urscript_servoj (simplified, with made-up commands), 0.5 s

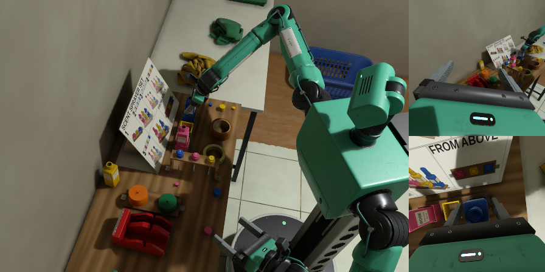R joints 42 101 -77 115 -122 40 59, 412 -609 100, 37 -16 -92, -42 -91 -1, 70. L joints 26 35 -1 136 -101 63 -29, 497 152 444, 52 -85 -13, -82 -44 -38, 110. Torso joints 720. Camera 766 530 1426, -23 -57 -79, -96 25 9
right: servoj([0.7266, 1.7549, -1.3357, 2.0009, -2.1336, 0.6930, 1.0304])
right: rq_move(93)
left: servoj([0.4451, 0.6097, -0.0225, 2.3751, -1.7597, 1.1077, -0.5015])
left: rq_move(0)
set_torso([0.720])

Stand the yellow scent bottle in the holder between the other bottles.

right: servoj([0.7394, 1.8077, -1.2993, 2.0499, -2.0753, 0.7268, 0.9966])
left: servoj([0.4439, 0.6102, -0.0207, 2.3758, -1.7584, 1.1075, -0.5020])
